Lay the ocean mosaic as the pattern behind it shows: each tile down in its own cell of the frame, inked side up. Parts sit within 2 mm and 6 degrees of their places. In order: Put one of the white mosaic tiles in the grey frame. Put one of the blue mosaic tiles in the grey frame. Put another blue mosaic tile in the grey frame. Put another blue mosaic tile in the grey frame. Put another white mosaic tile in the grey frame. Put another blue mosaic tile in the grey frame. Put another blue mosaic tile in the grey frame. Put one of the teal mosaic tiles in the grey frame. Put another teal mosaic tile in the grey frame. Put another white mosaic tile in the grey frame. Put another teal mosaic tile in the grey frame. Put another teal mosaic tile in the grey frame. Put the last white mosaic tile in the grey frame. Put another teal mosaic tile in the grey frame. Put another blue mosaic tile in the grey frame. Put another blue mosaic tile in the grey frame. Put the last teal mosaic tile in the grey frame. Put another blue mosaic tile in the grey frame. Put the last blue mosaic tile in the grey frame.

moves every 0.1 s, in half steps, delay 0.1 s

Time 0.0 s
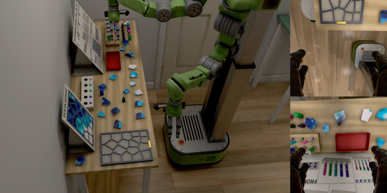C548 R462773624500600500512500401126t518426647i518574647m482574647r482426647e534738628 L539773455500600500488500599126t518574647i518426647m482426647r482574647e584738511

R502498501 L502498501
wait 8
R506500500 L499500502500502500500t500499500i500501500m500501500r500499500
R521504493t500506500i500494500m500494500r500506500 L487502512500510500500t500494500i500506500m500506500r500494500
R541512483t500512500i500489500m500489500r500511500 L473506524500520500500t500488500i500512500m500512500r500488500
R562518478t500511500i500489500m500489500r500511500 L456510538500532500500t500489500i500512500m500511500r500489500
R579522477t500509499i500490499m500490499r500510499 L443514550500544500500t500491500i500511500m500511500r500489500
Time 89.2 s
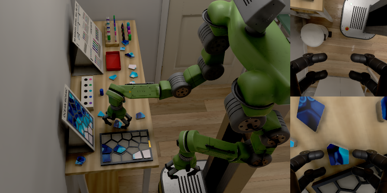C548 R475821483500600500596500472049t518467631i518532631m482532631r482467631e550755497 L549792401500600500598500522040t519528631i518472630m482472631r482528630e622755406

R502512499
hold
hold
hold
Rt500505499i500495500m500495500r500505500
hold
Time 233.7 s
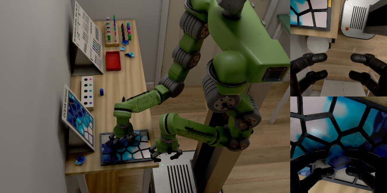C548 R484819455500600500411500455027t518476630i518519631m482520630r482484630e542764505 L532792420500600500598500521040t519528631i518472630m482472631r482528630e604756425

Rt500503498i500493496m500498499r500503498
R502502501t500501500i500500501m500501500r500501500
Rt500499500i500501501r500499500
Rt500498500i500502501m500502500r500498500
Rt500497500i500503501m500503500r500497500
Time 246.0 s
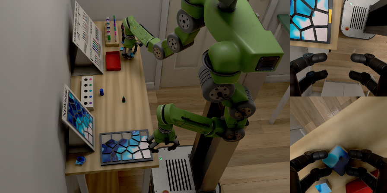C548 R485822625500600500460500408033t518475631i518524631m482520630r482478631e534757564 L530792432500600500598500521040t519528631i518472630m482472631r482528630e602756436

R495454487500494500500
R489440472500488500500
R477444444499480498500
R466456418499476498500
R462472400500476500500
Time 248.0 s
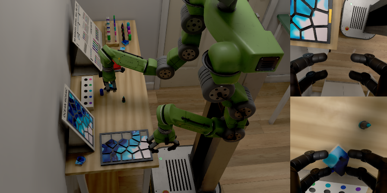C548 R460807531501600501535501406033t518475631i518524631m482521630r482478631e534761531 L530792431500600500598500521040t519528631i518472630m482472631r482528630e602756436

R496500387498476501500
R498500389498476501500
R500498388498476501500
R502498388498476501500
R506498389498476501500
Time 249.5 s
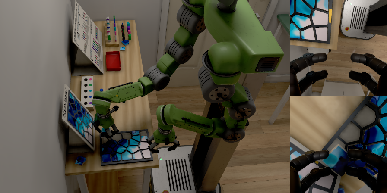C548 R462807461500600500576500436032t518475631i518524631m482521630r482478631e523753506 L530792431500600500598500521040t519528631i518472630m482472631r482528630e602756436

hold
hold
hold
R503498503
hold
R501498504
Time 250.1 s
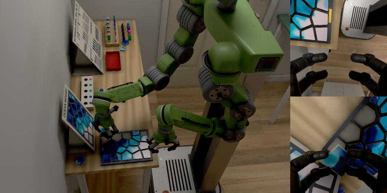C548 R462807461500600500576500436032t518475631i518524631m482521630r482478631e523754506 L530792431500600500598500521040t519528631i518472630m482472631r482528630e602756436

hold
hold
R502512501500494500500
R502526501501488502500
R501538502501488502500
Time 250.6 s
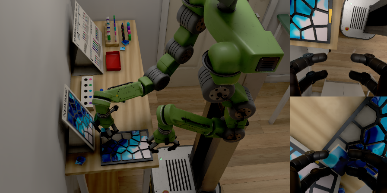C548 R462809461500600500578500438032t518475631i518524631m482521630r482478631e524754507 L530792431500600500598500521040t519528631i518472630m482472631r482528630e602756436

R501540502498490501500
R502536501
R502526501
R502518501
R502510501
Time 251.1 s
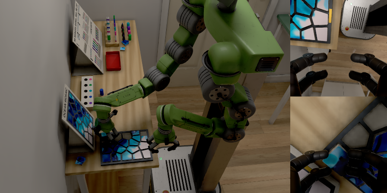C548 R462818461500600500582499442032t518475631i518523631m482521630r482478631e524755507 L530792431500600500598500521040t519528631i518472630m482472631r482528630e602756436

R502506501
R502504501t500504498i500492496m500494498r500507497
R500502500t500501499i500497499m500498499r500502499
Rt500499500i500501500m500501500r500499500
Rt500498500i500502500m500502500
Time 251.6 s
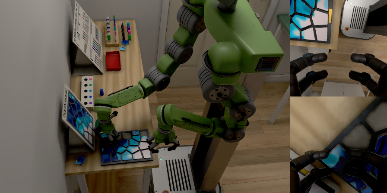C548 R461820461500600499582500442032t518475630i518523631m482520630r482478631e524755507 L530792431500600500598500521040t519528631i518472630m482472631r482528630e602756436

Rt500498500i500503500m500503500r500498500
Rt500497500i500503500m500504501r500497500
R502500501t500496500i500504500m500505501r500496500
Rt500498500m500506501
Rt500499500r500498500
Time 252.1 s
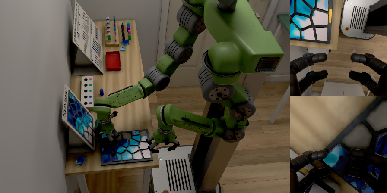C548 R461820461500600499582500442041t518471630i518528631m482524630r482474631e524755507 L530792431500600500598500521040t519528631i518472630m482472631r482528630e602756436

Rm500505501
hold
R502494501
R502486501
R501474502r500498500
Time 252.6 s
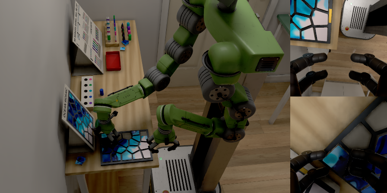C548 R461819461500600500582500442042t518470630i518529631m482529631r482473631e524755507 L530792431500600500598500521040t519528631i518472630m482472631r482528630e602756436

R501464504t500505500i500497500m500498500r500502500
R500460525502504499500t500504500i500497499m500498499r500503499
R500462549502510499500t500505499i500494498m500494498r500507498
R500470579500514500500t500499500i500499500m500499500r500501500
R501480601500516500500t500501499i500497499m500497499r500503499
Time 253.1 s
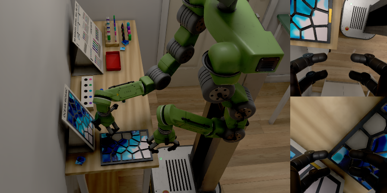C548 R461810471500600500578500437033t518475630i518525630m482525629r482477630e526757512 L530792431500600500598500521040t519528631i518472630m482472631r482528630e602756436

R503490613500516500500t500500501i500500501m500500501r500498501
R501494615502516499500t500501500i500498500m500498500r500501500
R501498614502516499500t500500501i500501501m500500501r500498501
R503498613502516499500
R504500613502516499500
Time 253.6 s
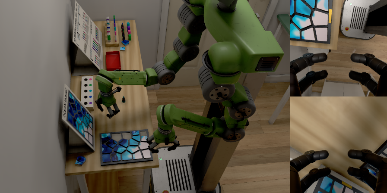C548 R462808500499600499568500427033t518475631i518524630m482524630r482476631e534760524 L530792431500600500598500521040t519528631i518472630m482472631r482528630e602756436

R504498613502518499500
R506498612502518499500
R507498614502516499500
R509498613502516499500
R509500613502516499500
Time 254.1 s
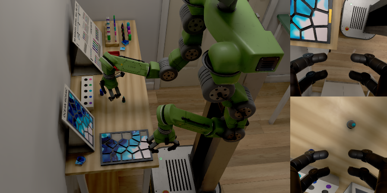C548 R463808529500600499556500417034t518475631i518525631m482524630r482475631e538761532 L530792431500600500598500521040t519528631i518472630m482472631r482528630e602756436

R509498613502516499500
R508498611502518499500
R510498611502518499500
R511498613502516499500
R513498612502516499500
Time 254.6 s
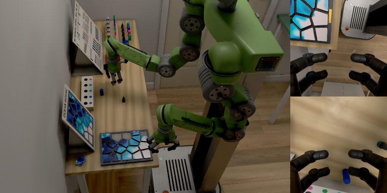C548 R465807559500600499543499410034t518475631i518525631m482524630r482475631e538761538 L530792431500600500598500521040t519528631i518472630m482472631r482528630e602756436

R514498610502516499500
R514498610502516499500
R515496612502516499500
R515496612502518499500
R516496609502518501500
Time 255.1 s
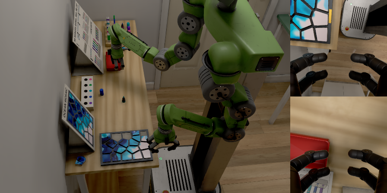C548 R469807588500600499529499404034t518475631i518525631m482524630r482475631e533758549 L530792432500600500598500521040t519528631i518472630m482472631r482528630e602756436

R518496609502516501500
R518496609502516499500
R518496609502516499500
R520496608502516499500
R520498608502516501500
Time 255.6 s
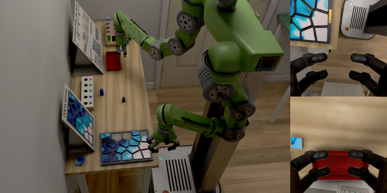C548 R473807617500600499514499401034t518475631i518525631m482524630r482475631e527752564 L530792432500600500598500521040t519528631i518472630m482472631r482528630e602756436

R519500605504516501500
R519502590504514501500
R516504570502512501500
R508502539
hold
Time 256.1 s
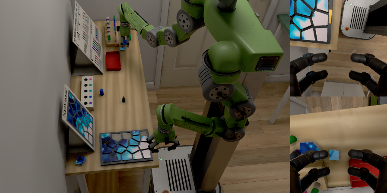C548 R477808639500600499503499400034t518475631i518525631m482524630r482475631e524744578 L530792432500600500598500521040t519528631i518472630m482472631r482528630e602756436

R501498498502500499500 L501500498
hold
R502500499
R504506507500502500500
R505510513500504500500
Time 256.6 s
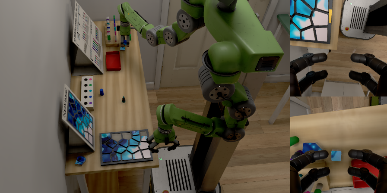C548 R477809639500600500503500400034t518475631i518525631m482524630r482475631e524744578 L530792432500600500598500521040t519528631i518472630m482472631r482528630e602756436

R504508509
hold
hold
hold
hold
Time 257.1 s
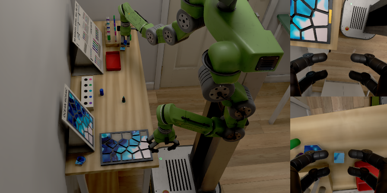C548 R478810641500600500502500400034t518475631i518525631m482524630r482475631e524744579 L530792432500600500598500521040t519528631i518472630m482472631r482528630e602756436

hold
R501498498
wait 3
R503510497502502499500
R504524499502506499500
R504536499
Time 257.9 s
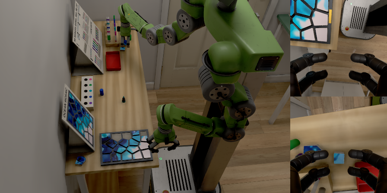C548 R478813640501600500500500400034t518475631i518525631m482524630r482475631e524744579 L530792432500600500598500521040t519528631i518472630m482472631r482528630e602756436

R502540499501504502500
R503538497
R502528499
R501518498
R501510498
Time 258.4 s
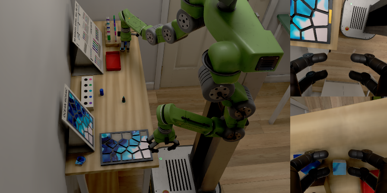C548 R478821641500600500498500400034t518475631i518525631m482524630r482475631e523744580 L530792432500600500598500521040t519528631i518472630m482472631r482528630e602756436

R501504498
hold
hold
Rt500503500i500497500m500497500r500503500
Rt500506500i500495500m500495500r500505500
Ri500495500r500505500
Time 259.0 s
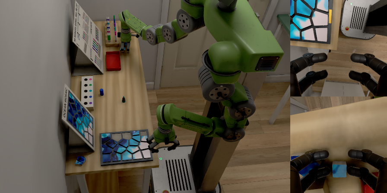C548 R478822640500600501498501400028t518478631i518523631m482522630r482478631e523744579 L530792432500600500598500521040t519528631i518472630m482472631r482528630e602756436

Ri500495500m500495500r500505500
Rt500502500i500496500m500496500r500504500
Rt500502500i500497500m500501500r500500499
Rt500498499i500499499m500498499r500502499
Rt500500498i500497498m500495497r500506497
Ri500496498m500493498
